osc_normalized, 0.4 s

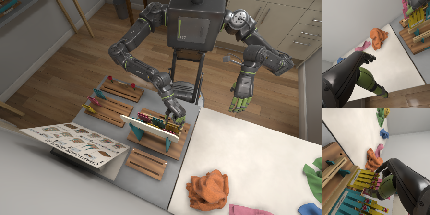R 609 -9 199, 63 -12 -76, 18 98 -1, 33, tips 15 14 124, 15 79 125, 7 45 63, -10 43 56, -22 42 51. L 435 251 235, 0 0 -100, -100 0 0, 96, tips 15 12 123, 21 -106 124, 4 -106 125, -13 -107 122, -28 -104 102. Base. Camera 870 13 876, -45 -13 -88, -21 98 -3

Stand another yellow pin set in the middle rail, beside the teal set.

[0.000, 0.000, 0.000, 0.000, 0.000, 0.000, 0.12, -0.003, -0.063, 0.003, -0.003, 0.069, 0.003, 0.000, -0.006, 0.044, 0.003, -0.016, 0.015, 0.004, -0.019, 0.020, 0.000, 0.000, 0.000, 0.000, 0.000, 0.000, -1.00, 0.000, 0.000, 0.000, 0.000, 0.000, 0.000, 0.000, 0.000, 0.000, 0.000, 0.000, 0.000, 0.000, 0.000, 0.000, 0.000, 0.000, 0.000]
